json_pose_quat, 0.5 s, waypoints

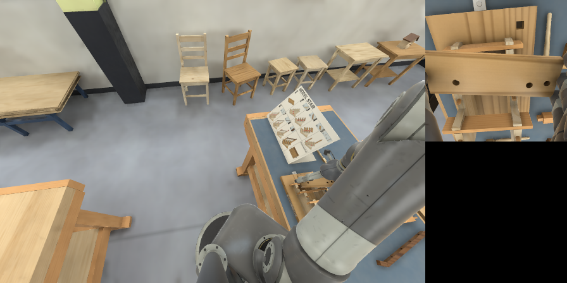R 512 -79 131, 0 -2 -100, 63 -78 1, 152, tips 0 -102 171, 30 94 177, 0 93 176, -30 93 177. Base. Camera -6 200 867, 42 33 -84, 62 -78 0
{"arm": {"position": [0.512, -0.079, 0.131], "rotation": [0.008, 0.943, 0.334, -0.001], "gripper": 0.152, "thumb": [0.000, -0.102, 0.171], "index": [0.030, 0.094, 0.177], "middle": [0.000, 0.093, 0.176], "ring": [-0.030, 0.093, 0.177]}, "base": [0.000, 0.000, 0.000]}

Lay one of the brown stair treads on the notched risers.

{"arm": {"position": [0.504, -0.059, 0.086], "rotation": [0.009, 0.918, 0.397, 0.008], "thumb": [0.000, -0.086, 0.178], "index": [0.030, 0.086, 0.180], "middle": [0.000, 0.085, 0.179], "ring": [-0.030, 0.084, 0.180]}}
